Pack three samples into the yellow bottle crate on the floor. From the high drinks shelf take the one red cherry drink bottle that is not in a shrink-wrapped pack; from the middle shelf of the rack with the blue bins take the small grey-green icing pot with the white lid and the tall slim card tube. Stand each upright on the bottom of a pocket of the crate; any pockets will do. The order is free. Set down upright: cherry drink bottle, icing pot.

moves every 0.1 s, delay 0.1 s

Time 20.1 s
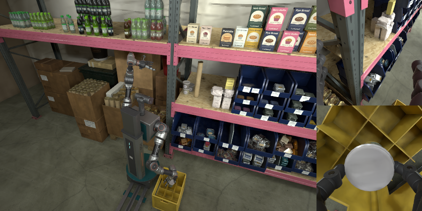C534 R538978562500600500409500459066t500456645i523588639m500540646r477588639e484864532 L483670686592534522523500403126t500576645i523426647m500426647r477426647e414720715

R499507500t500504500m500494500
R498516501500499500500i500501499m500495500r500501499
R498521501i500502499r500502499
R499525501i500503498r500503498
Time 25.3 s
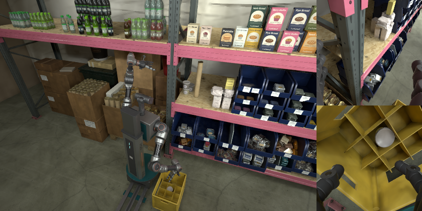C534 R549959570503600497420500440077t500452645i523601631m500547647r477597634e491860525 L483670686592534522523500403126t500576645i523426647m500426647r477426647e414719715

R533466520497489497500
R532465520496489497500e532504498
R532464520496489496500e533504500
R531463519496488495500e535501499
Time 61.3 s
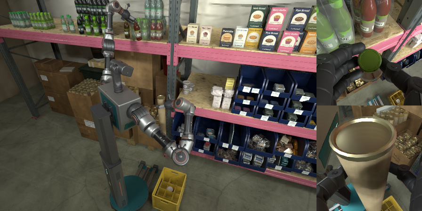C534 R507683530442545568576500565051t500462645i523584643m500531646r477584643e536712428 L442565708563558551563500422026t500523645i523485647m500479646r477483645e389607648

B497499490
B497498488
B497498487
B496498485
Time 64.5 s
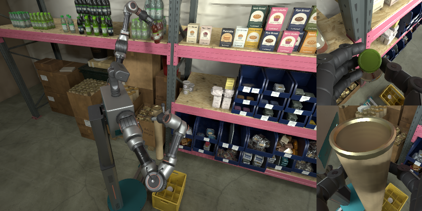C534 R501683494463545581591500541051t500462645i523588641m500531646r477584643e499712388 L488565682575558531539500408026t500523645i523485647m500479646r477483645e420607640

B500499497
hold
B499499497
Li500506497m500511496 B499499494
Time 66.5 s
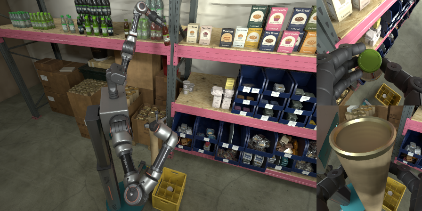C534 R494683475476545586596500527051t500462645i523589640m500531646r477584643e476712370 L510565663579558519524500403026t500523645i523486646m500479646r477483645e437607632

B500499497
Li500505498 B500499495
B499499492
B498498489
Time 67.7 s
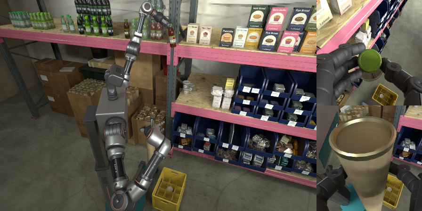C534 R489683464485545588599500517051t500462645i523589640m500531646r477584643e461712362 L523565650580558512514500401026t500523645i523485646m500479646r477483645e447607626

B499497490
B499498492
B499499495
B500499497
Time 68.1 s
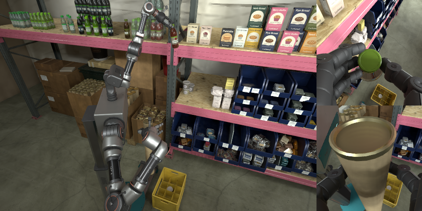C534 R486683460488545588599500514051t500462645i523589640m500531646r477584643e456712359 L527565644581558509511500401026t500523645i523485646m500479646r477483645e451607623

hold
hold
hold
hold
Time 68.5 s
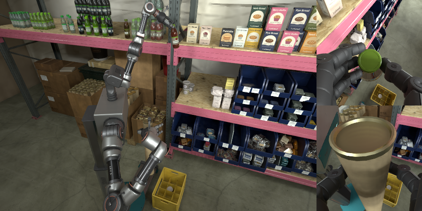C534 R486683459488545588599500513051t500462645i523589640m500531646r477584643e455712358 L528565644581558509510500401026t500523645i523485646m500479646r477483645e451607623

hold
hold
R500501500 L499500500
R500504500e500504500 L499504500e500503499
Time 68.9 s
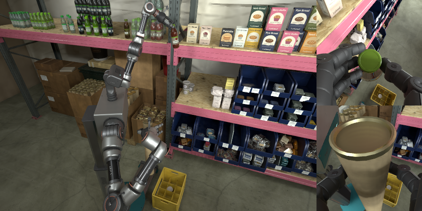C534 R486683459488545588599500513051t500462645i523589640m500531646r477584643e455712358 L528565644581558509510500401026t500523645i523485646m500479646r477483645e451607623

R499509500e500509500 L499508500e500508497
R499513499e500513500 L499512499e499512497
R500516499e500516500 L500516499e499516499
R500520499e500520500 L499520499e500521502
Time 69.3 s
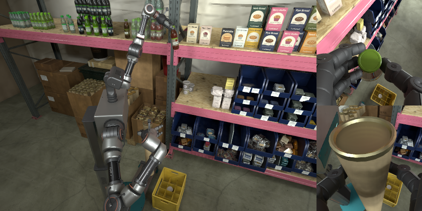C534 R486687459488546588599500513051t500462645i523589640m500531646r477584643e455716358 L528569644581558508510500401026t500523645i523486646m500479646r477483645e451611622

R500524500e499524501 L499524499e501526506
R500527500e499528502 L499527500e502530510
R500526500e499526502 L499525501i500504499e501527507
R499522500e500522500 L499521500e500522501
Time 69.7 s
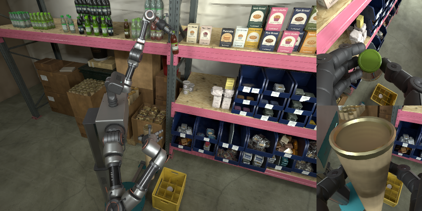C534 R486698459488545588599500513051t500462645i523589640m500531646r477584643e455727359 L528579644581558509511500401026t500523645i523486646m500479646r477483645e452622625

R499520499e500520500 L499519499e500519498
R499520499e500520500 L499519498e500520499
R499521499e500521500 L499520498e500521501
R500520500e500520500 L500520500e500520499
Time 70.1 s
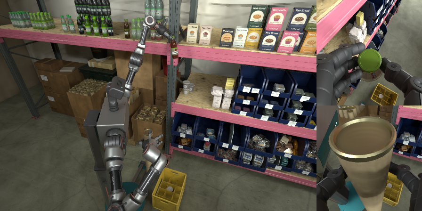C534 R486707459488545588599500513051t500462645i523589640m500531646r477584643e454736359 L528589644581558509510500401026t500523645i523485647m500479646r477483645e452632626

R500520500e500520500 L500520501e500520499
R500520500e500519500 L499519500e499519498
R499521500e500520500 L499520499e500520499
R499521499e500521500 L499521499e500522501
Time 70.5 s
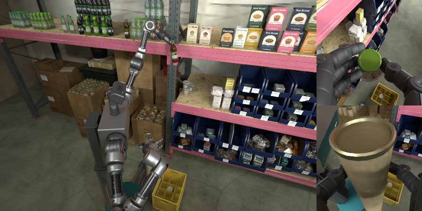C534 R486716459488545588599500513051t500462645i523589640m500531646r477584643e454745359 L528598644581558509511500401026t500523645i523485647m500479646r477483645e452641626

R500520499e500520500 L499520499e500520499
R500520500e500520500 L499520500e500520498
R500521500e500521500 L499520499e500520499
R499521499e500522500 L499521500e499521500
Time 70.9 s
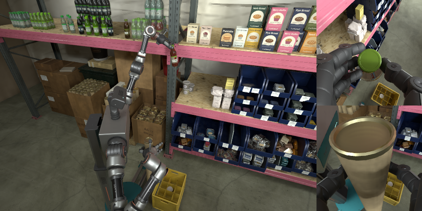C534 R486726459488545588599500513051t500462645i523589640m500531646r477584643e454755359 L528607644581558508510500401026t500522645i523485647m500479646r477483645e452650625

R499522499e500522500 L499521500e500522501
R500522500e500521500 L499520500e500521500
R500520500e500519500 L499519499e499519498
R500520499e500520500 L499520499e500520499
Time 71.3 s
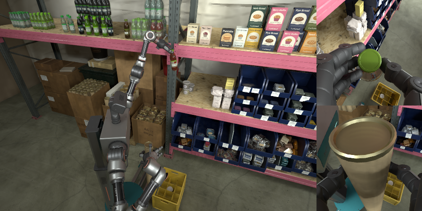C534 R486735459488545588599500513051t500462645i523589640m500531646r477584643e454764359 L528617644581558508510500401026t500522645i523485647m500479646r477483645e452660626

R499521499e500522500 L499521499e500522500
R499522500e500522500 L499521500e500521500
R500521500e500521500 L499520500e500520499
R500519500e501518499 L499518500e499517496
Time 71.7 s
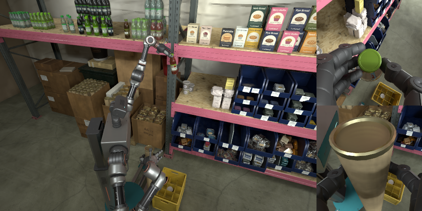C534 R486745459488545588599500513051t500462645i523589640m500531646r477584643e454774359 L528626644581558509510500401026t500523645i523485647m500479646r477483645e452669626

R500515500e501514498 L500515499e498512489
R500511499e501510498 L499510499e498508490
R499506499 L499504498e499506497
L499501499e500503502
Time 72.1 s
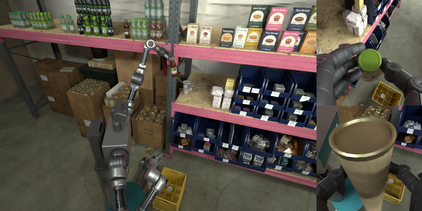C534 R486752459488546588599500513051t500462645i523589640m500531646r477584643e455780358 L528633644581558508510500401026t500523645i523485647m500479646r477483645e451675622

hold
hold
hold
hold
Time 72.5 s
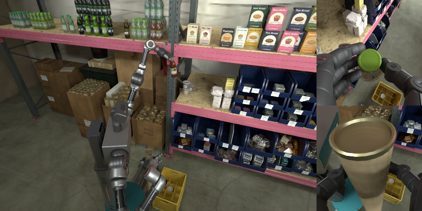C534 R486752459488546588599500513051t500462645i523589640m500531646r477584643e455781358 L528634644581558509511500401026t500523645i523485647m500479646r477483645e451676622

R500501499
R500503500 L499502500e500503500
R500507500e500507500 L499506500e500506499
R500511500e500512500 L499511500e500511499
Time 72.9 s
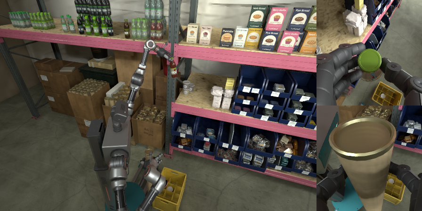C534 R486753459488545588599500513051t500462645i523589640m500531646r477584643e455781358 L528634644581558509510500401026t500522645i523485647m500479646r477483645e451676623

R500515499e500516500 L499515499e499515499
R500519499e500519500 L500519499e499519499
R499523500e499523500 L499522500e501523503
R499527500e498527502 L499526500e502529509
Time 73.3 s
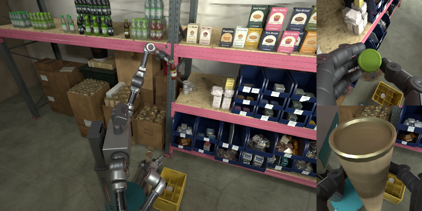C534 R486759459488545588599500513051t500462645i523589640m500531646r477584643e455788358 L528641644581558508510500401026t500522645i523485647m500479646r477483645e451683622

R500526500e499527502 L499526500e502529509
R500524500e500524501 L500524500e501525505
R500522499e500521500 L499521499e500521501
R499521499e500521500 L499520499e500520499
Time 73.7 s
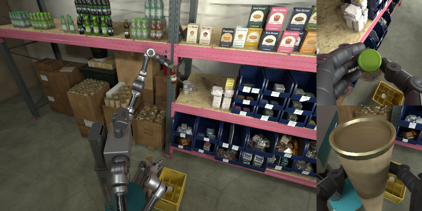C534 R486771459488545588599500513051t500462645i523589640m500531646r477584643e454800359 L528653644581558509511500401026t500523645i523485647m500479646r477483645e452695626

R499521499e500521500 L499520499e500520499
R500521500e500521500 L499521500e500521500
R500522500e500521500 L499521500e500521501
R500521500e500520500 L500520500e500520499
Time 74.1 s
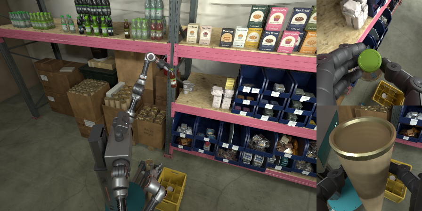C534 R486780459488545588599500513051t500462645i523589640m500531646r477584643e454809359 L528662644581558509510500401026t500522645i523485647m500479646r477483645e452705626

R500521500e500521500 L500520499e500520499
R500520499e500520500 L499519499e499519498
R499520499e500520500 L499520500e500520499
R499521500e500521500 L499521499e500521500
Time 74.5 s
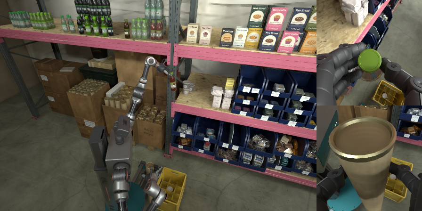C534 R486790459488545588599500513051t500462645i523589640m500531646r477584643e454819359 L528671644581558509511500401026t500523645i523485647m500479646r477483645e452714626

R500522500e500522500 L499521500e500522500
R500521500e500521500 L499520500e500521500
R500521500e500520500 L499520499e500520500
R500520500e500520500 L499520500e499520499
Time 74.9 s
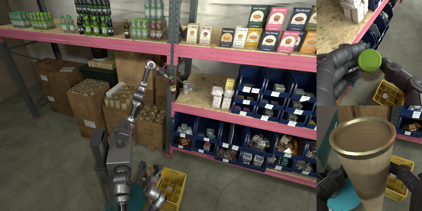C534 R486799459488545588599500513051t500462645i523589640m500531646r477584643e454828359 L528681644581558508510500401026t500522645i523485647m500479646r477483645e452723626

R500521499e500521500 L499520500e500520499
R499521499e500521500 L500520499e500521499
R499521500e500521500 L500521499e500521500
R500522500e500521500 L499521500e500522501
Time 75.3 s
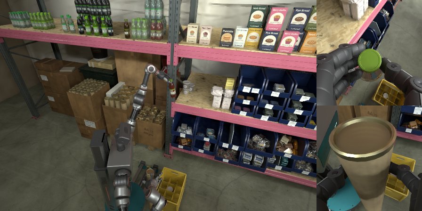C534 R486808459488545588599500513051t500462645i523589640m500531646r477584643e454838359 L528690644581558508510500401026t500522645i523485647m500479646r477483645e452733625

R500521500e500521500 L499520500e500520500
R500519500e500519499 L499518500e499518497
R500516499e501515498 L499515499e498514491
R500512499e502511498 L499511499e498509489
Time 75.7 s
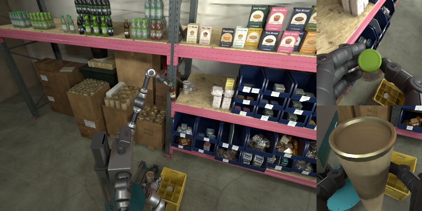C534 R486818459488545588599500513051t500462645i523589640m500531646r477584643e454846359 L528699644581558508510500401026t500522645i523485647m500479646r477483645e452742625

R499507500e501507499 L499507499e499507495
R499503500
hold
hold
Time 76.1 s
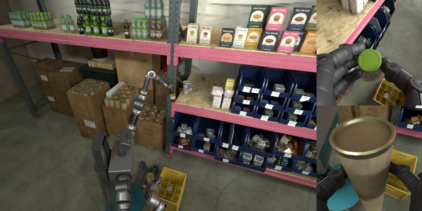C534 R486821459488546588599500513051t500462645i523589640m500531646r477584643e455850358 L528703644581558508510500401026t500522645i523485647m500479646r477483645e451745622

hold
R507503507501502500500 L503508495500502500500
R514505517501504500500 L507519490500505500500
R523509528502506500500 L513532486500507501500
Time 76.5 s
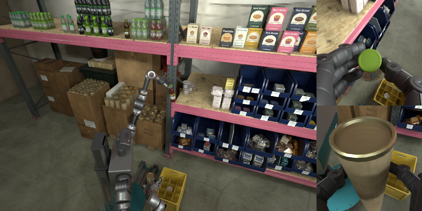C534 R487821460489545589599500512051t500462645i523589640m500531646r477584643e455849358 L528704642581558508509500400026t500522645i523485647m500479646r477483645e452747625

R530513535503509500500 L514542482499510501500
R534516538504512500500 L513547477499511501500
R534517539504513499500 L511548476499511501500
R533518539504514499500 L510548475500512501500
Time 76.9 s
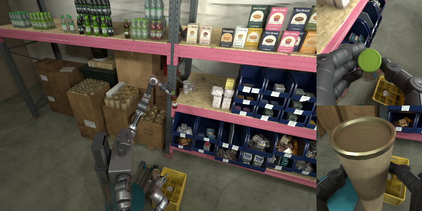C534 R499827475500542591600500500051t500462645i523589640m500531646r477584643e462841357 L534721635580559498497500400026t500522645i523485647m500479646r477483645e458764640

R532520540504515499500 L508548475500512501500
R530520540504516499500 L506549475499511501500
R527519539504516499500 L504549475499511502500
R521515531503512499500 L503549475500511502500
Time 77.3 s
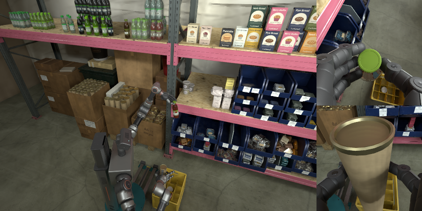C534 R513835492519536591598500479051t500462645i523589640m500531646r477584643e479849367 L538742624578560486482501402026t500522645i523485647m500479646r477483645e460782650

R514511522502509499500 L502548475500511501500
R507505512 L500548474499510501500
L499548474499510501500
L499548474500510501500
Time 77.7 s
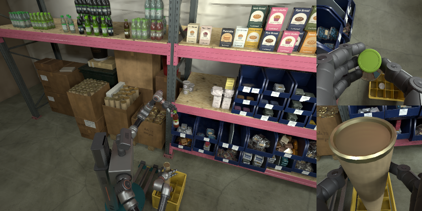C534 R520840503532533589594500467051t500462645i523589640m500531646r477584643e488854376 L540764613574562475467501406026t500522645i523485647m500479646r477483645e458796656

L498548473500509502500
L497548473500509502500e489521508
L497548474500509501500e487519508
L496548474500508501500
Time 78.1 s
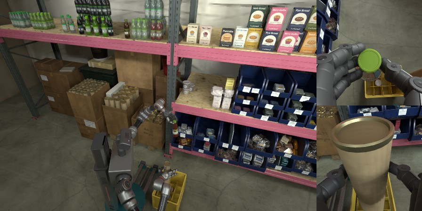C534 R520840503532533589594500466051t500462645i523589640m500531646r477584643e488854376 L539785601569564466455501411026t500522645i523485647m500479646r477483645e454807660

L496548474500508501500
L495548474500508501500
L495547474500507501500
L495547474500507501500
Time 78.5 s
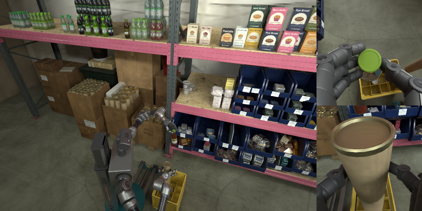C534 R520840503532533589594500466051t500462645i523589640m500531646r477584643e488854376 L538807589564565458445501417026t500522645i523485647m500479646r477483645e451815662

L494547474500507501500
L494548474500506501500
L494548475501506501500
L494548475501506501500e504513498
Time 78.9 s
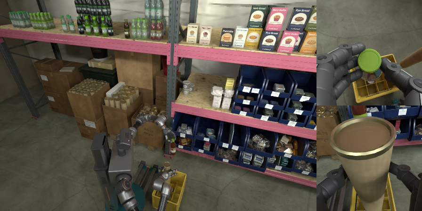C534 R520840503532533589594500466051t500462645i523589640m500531646r477584643e488854376 L536828578558566453437500422026t500522645i523485647m500479646r477483645e450821662

L495547475500506501500e505512497
L494547476500505501500
L494548477501504501500
L494549477501504500500
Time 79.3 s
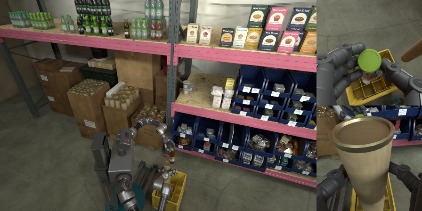C534 R520840503532533589594500466051t500462645i523589640m500531646r477584643e487854376 L534850566553567449431500428026t500522645i523485647m500479646r477483645e453828660

L495549477501504500500
L495549479501504501500
L495550480501503501500
L496551481501503501500e511521490
